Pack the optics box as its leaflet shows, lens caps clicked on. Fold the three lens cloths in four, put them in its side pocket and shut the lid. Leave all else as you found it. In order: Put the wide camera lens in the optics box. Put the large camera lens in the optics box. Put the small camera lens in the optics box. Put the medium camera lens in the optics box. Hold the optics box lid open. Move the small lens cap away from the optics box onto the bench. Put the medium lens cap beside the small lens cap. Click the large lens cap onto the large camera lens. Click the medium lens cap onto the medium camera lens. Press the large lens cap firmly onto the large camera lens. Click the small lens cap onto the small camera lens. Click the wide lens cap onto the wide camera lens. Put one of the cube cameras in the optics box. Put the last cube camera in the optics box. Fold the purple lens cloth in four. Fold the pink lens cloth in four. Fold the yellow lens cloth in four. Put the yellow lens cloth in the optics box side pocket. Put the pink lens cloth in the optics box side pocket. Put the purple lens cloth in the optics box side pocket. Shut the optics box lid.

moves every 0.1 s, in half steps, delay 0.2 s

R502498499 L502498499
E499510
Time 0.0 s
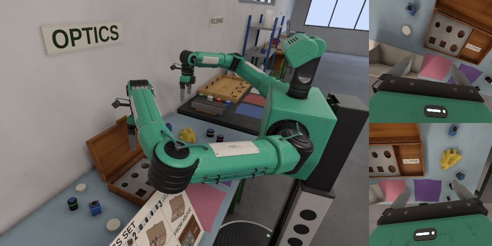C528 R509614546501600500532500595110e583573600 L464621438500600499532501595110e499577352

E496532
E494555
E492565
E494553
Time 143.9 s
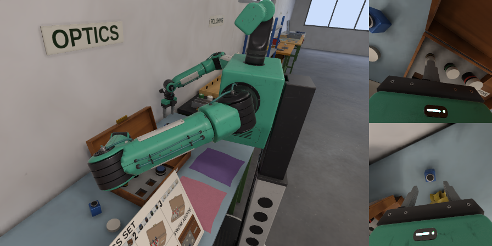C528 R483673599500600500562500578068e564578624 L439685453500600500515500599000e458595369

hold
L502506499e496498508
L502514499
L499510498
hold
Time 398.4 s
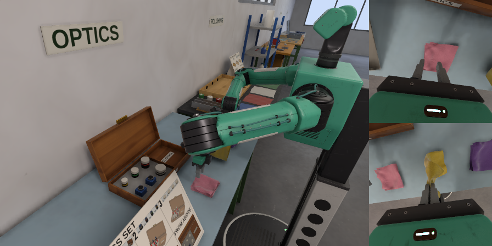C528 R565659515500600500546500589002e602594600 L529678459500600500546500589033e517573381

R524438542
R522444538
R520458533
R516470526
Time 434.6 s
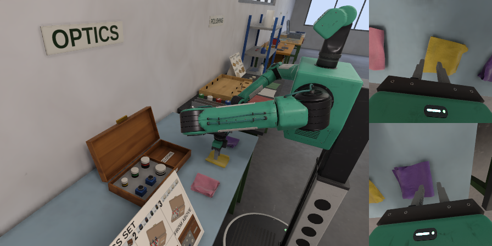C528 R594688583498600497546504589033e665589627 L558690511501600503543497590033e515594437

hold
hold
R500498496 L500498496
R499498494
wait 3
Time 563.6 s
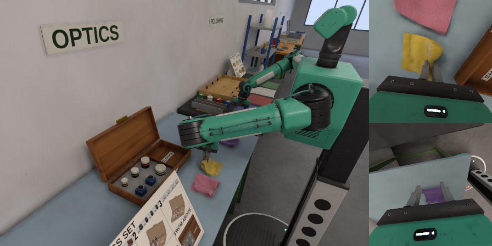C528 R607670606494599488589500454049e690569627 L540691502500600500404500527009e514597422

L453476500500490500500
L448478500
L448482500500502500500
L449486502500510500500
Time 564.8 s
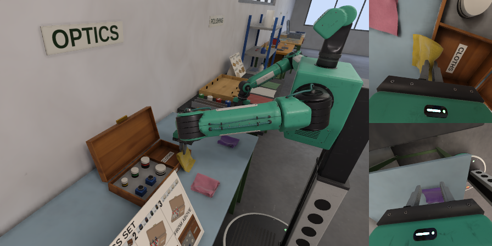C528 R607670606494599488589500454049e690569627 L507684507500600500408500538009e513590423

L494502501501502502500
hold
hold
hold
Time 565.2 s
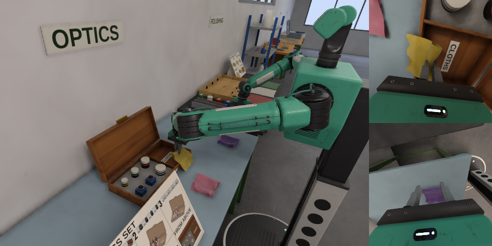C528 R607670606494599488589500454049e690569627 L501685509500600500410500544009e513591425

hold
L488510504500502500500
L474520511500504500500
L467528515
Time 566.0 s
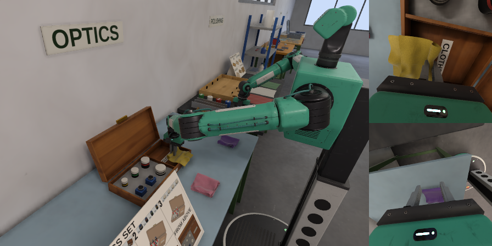C528 R607670606494599488589500454049e690569627 L494693513500600500411500546009e515595432

L472514515503500505500
L471508513503500505500
L473506512505500504500
L476504510
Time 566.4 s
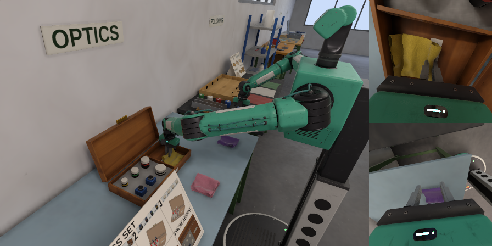C528 R607670606494599488589500454049e690569627 L487697517497600501411497546009e517599438

L481500508
L492498502
L499498498
hold
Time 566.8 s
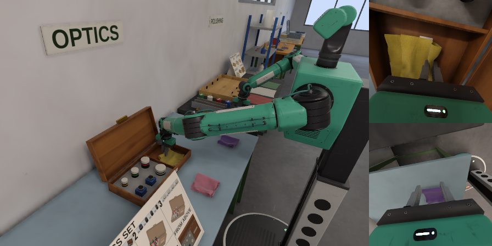C528 R607670606494599488589500454049e690569627 L482698520496600502411495546009e519601442

hold
L497500499500500500513
L494502501500500500530
L491502505
L488496507
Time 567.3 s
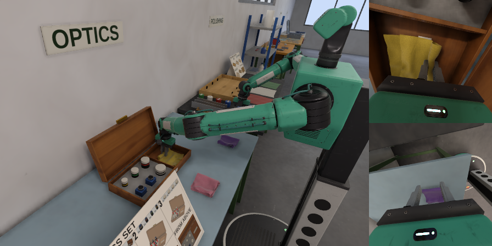C528 R607670606494599488589500454049e690569627 L481698520496600502411495546024e519601443

L492482502501500502500
L497468499503500505497
L508460494503500505500
L516458487502500504485
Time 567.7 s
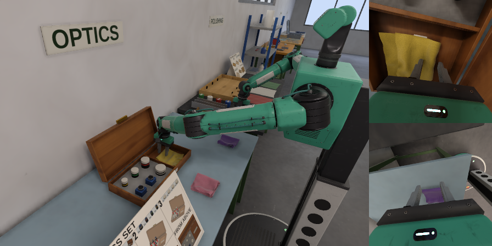C528 R607670606494599488589500454049e690569627 L479696521495600503412494546039e519601445

L526468484502500504500
L527482483502500504500
L519492488
hold
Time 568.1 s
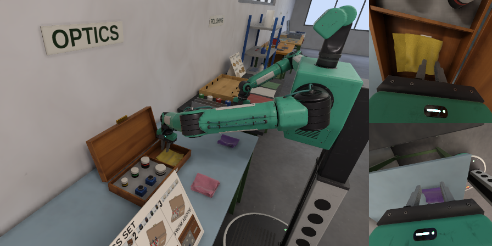C528 R607670606494599488589500454049e690569627 L483689519491600504412490546022e516595437

hold
hold
hold
L517506482498500496478
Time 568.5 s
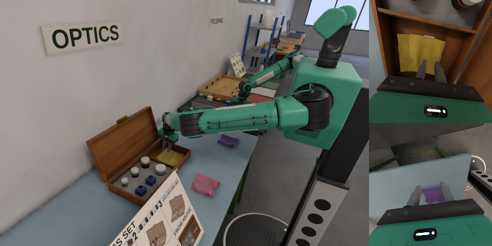C528 R607670606494599488589500454049e690569627 L484689518491599504412490546022e515594435

L532514467495500491500
L536522465493500488500
L532528470493500488500
L520530478
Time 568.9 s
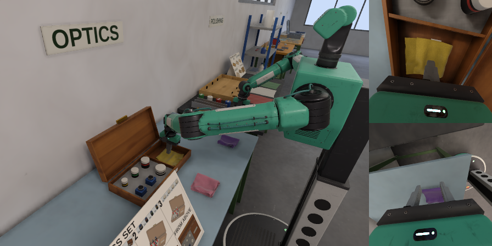C528 R607670606494599488589500454049e690569627 L489691514495600502411495546000e515595433

L510526488
L506520494
L503514496e504506512
L501508497
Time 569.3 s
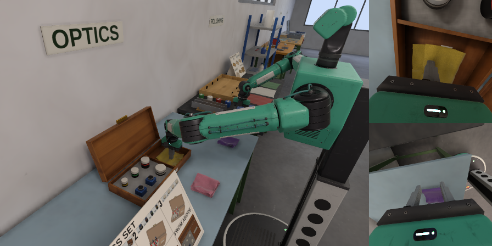C528 R607670606494599488589500454049e690569627 L493698511500600500411500546000e516598431

L501504497
L501502497
hold
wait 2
L503500496
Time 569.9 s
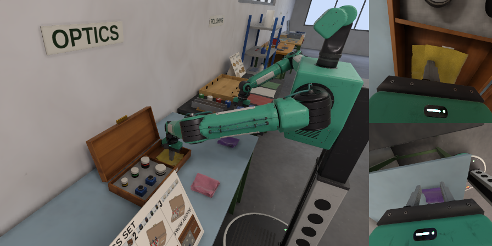C528 R607670606494599488589500454049e690569627 L493699511500600500411500546000e516599432

L506500494
L508500494
L510500493
L511500492
L511500492
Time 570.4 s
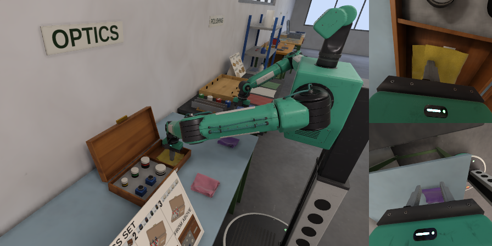C528 R607670606494599488589500454049e690569627 L494699510499600500411500546000e516599432

L510500493
hold
L504500495
hold
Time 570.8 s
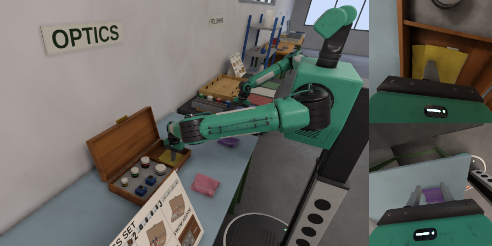C528 R607670606494599488589500454049e690569627 L496699509499600500411500546000e516598430

hold
hold
L501492497
L501482497
L501464497
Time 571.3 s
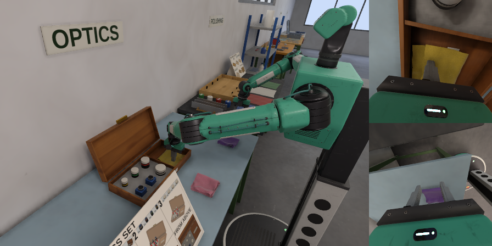C528 R607670606494599488589500454049e690569627 L496699509499600500411500546000e516598430

L506450494500502500510
L516436487500516500500
L526430477500530500514
L532450472500534500500
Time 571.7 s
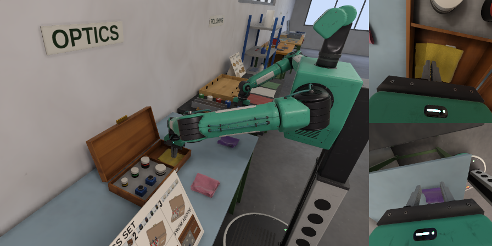C528 R607670606494599488589500454049e690569627 L497691509499600500412500548010e514594428

L534476471499536498507
L534490471499536498500
L533494469500536500507
L537496467502536499500
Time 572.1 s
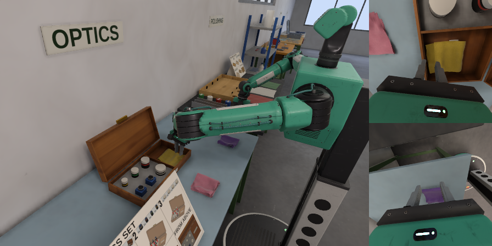C528 R607670606494599488589500454049e690569627 L504682503500600500428500570024e512587420

L537496467502536499506
L536496465500536500500e499486476
L536496465500536500505
L537498467500536500500
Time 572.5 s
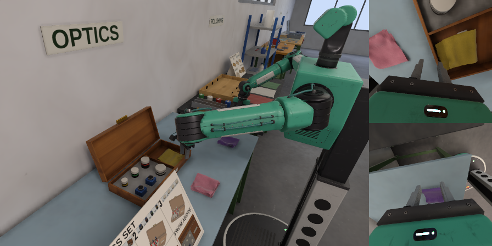C528 R607670606494599488589500454049e690569627 L511681496500600501450499587037e512586413

L537502467500536500505
L537502467500536500500
L537504467500536500505
L537506467497536499500
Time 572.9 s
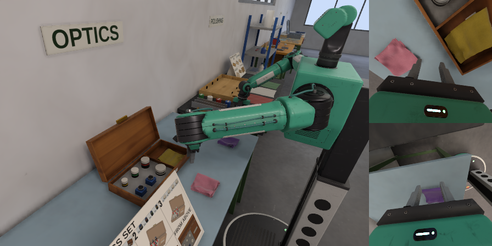C528 R607670606494599488589500454049e690569627 L519681489500600501476499597047e512583407

L537506467498534501500
L536508470500536500500
L536510470500536500500
L534510471500536500500e500494491
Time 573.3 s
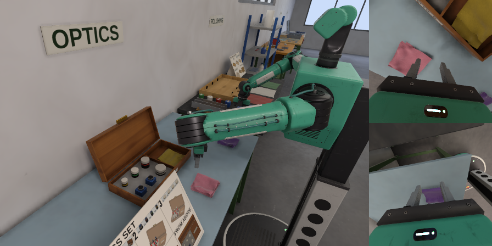C528 R607670606494599488589500454049e690569627 L528683483499600500504500600052e512583403

L533510473499536498503
L531512477498536501500
L529516478498534501500
L529518478498536501500
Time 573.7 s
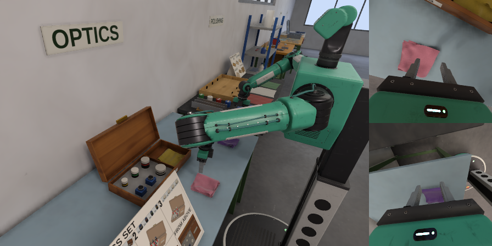C528 R607670606494599488589500454049e690569627 L535685477500600500531501595055e513582401

L525518480498534501500
L518510486498520501500
L506502494
hold
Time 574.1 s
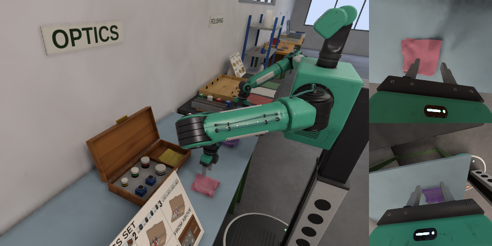C528 R607670606494599488589500454049e690569627 L541689473499600498554502584055e513583401

hold
L504520500500498500500
L505538502500496500500
L504542500
L504536500
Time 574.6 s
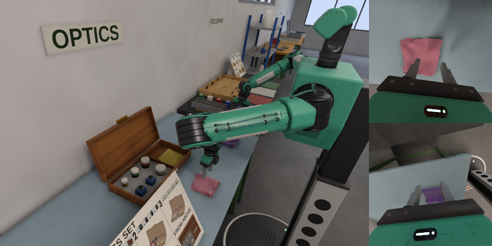C528 R607670606494599488589500454049e690569627 L541691473498600498555503584055e513585402

L504528500
L502520499
L504514498
L501508497
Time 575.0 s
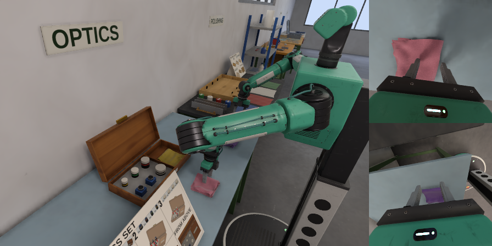C528 R607670606494599488589500454049e690569627 L542699474498600498554503584055e514590405

hold
L501500497500500500494
L500500496
L497500495500500500491
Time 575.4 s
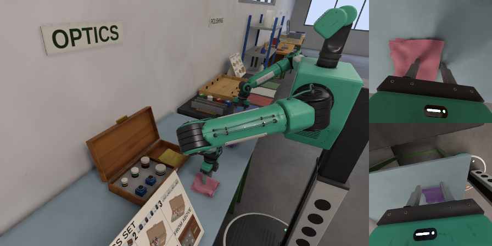C528 R607670606494599488589500454049e690569627 L542701474498600498554503584055e514592405

L496500493
L497500490500500500490e498492501
L497500490500500500490
L496500493500500500496
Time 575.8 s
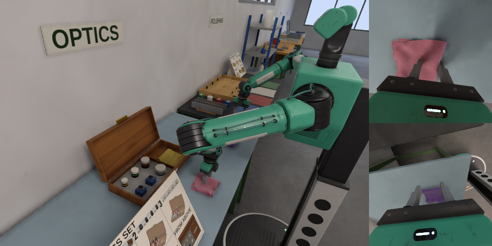C528 R607670606494599488589500454049e690569627 L542701473498600497554503584043e514592405

L498500492
L498502492500500500493
L497500490
L497500490500500500494
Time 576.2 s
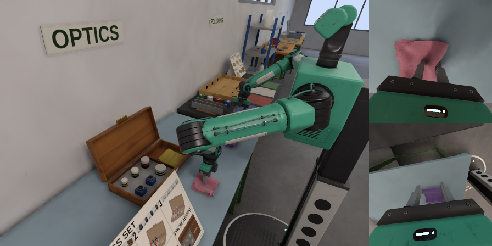C528 R607670606494599488589500454049e690569627 L541701472498600497554503584029e514590404

L496502493
L496502493498500501494
L497500490
L498502492500500500496
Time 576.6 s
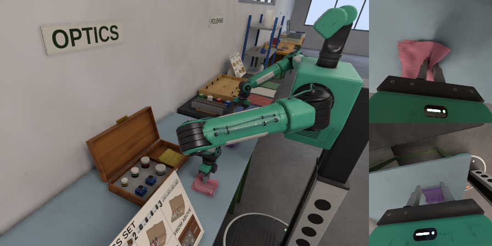C528 R607670606494599488589500454049e690569627 L540701470498600497554503584016e514590403

L498502492
L497500490500500500495
L498500492500500500495
L498502496500500500495
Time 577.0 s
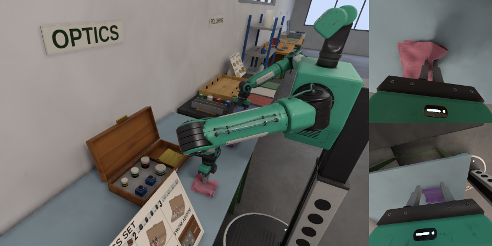C528 R607670606494599488589500454049e690569627 L539701469498600496554504584010e514590402

hold
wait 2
L501498497
L501494497
L502488499
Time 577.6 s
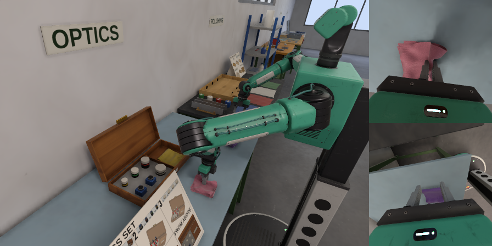C528 R607670606494599488589500454049e690569627 L539701468498600496554504584009e514589402

L503484501
L504482503
L506482506
L507484510500494500500
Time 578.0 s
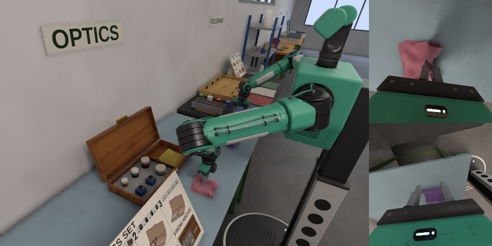C528 R607670606494599488589500454049e690569627 L539699469498600496554504584009e514588401

R501498497 L508486511500486500500
L510488515502478499500
L512492519503470501500
L509496518503466501500
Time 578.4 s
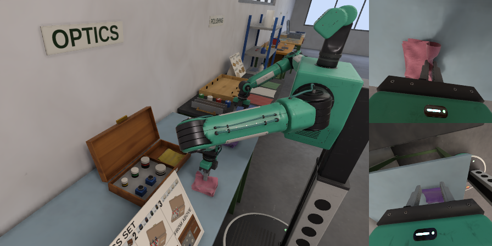C528 R607670606494599488589500454049e690569627 L540696471498600496549504587009e513587402

L507496517502466499500
L506498515502466499500
L504498516502466499500
L502498517500466500500
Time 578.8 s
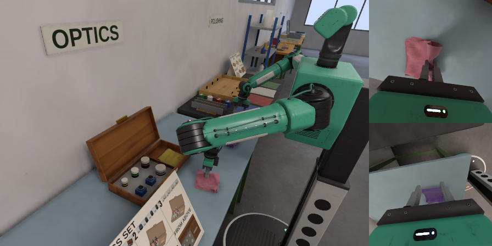C528 R607670606494599488589500454049e690569627 L542695475499600497526503596009e514590403

L502498517500466500500
L501496515503466501500
L499496516503464501500
L497496515500466500500
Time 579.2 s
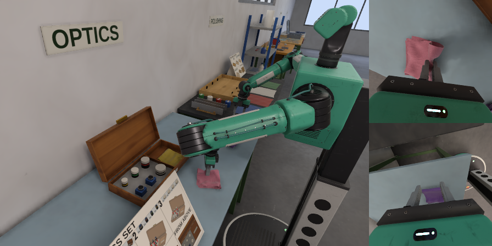C528 R607670606494599488589500454049e690569627 L542695479500600497500503600009e514594405

L497496515500466500500e499506512
L497496515503466501500e501506511
L495496516503466501500
L493496513500466500500
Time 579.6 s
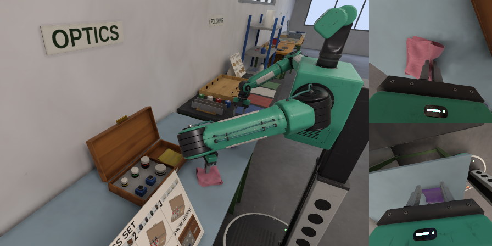C528 R607670606494599488589500454049e690569627 L542694483501600498473502596008e515596406

L493498513500466500500
L491496514501466502500
L489496513501466502500
L488496511503466501500
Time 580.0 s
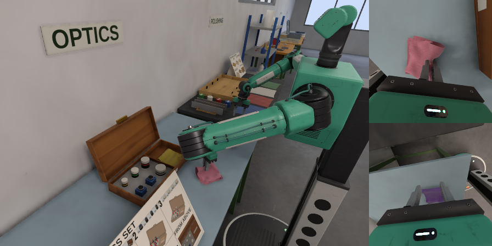C528 R607670606494599488589500454049e690569627 L540694487501600499449502586008e516598408

L489496510503466501500
L489494510500466500500
L488494511500466500490
L485496510501466502500
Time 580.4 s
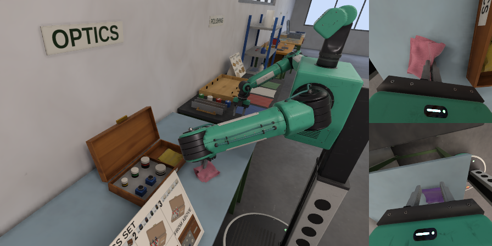C528 R607670606494599488589500454049e690569627 L537693490500600500428500569004e516600408

L486496507501468502500
L481492508500480500500
L480490509
L487492505
